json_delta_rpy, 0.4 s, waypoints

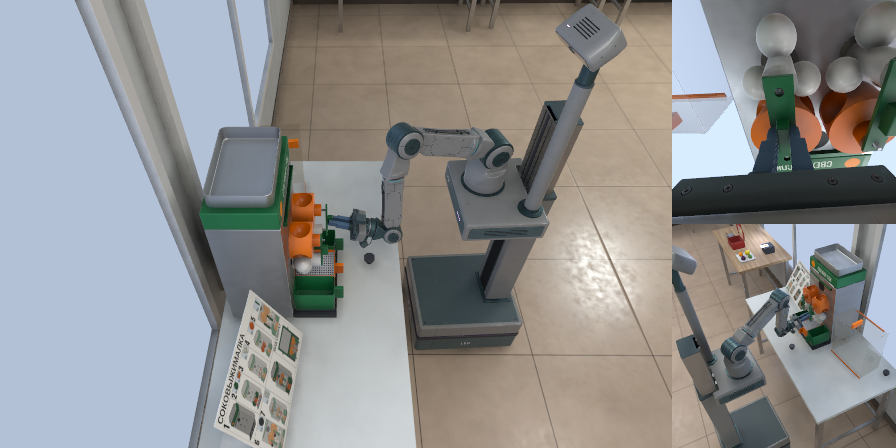R 642 183 265, 96 -6 26, 6 100 0, 13. Base. Camera 661 1308 1547, -2 -65 -76, -100 4 -1

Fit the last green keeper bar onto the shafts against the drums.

{"arm": {"position": {"x": 12.6, "y": -1.4, "z": -0.4}, "rotation": {"roll": -0.1, "pitch": 0.5, "yaw": 0.0}, "grip": 0.00}}
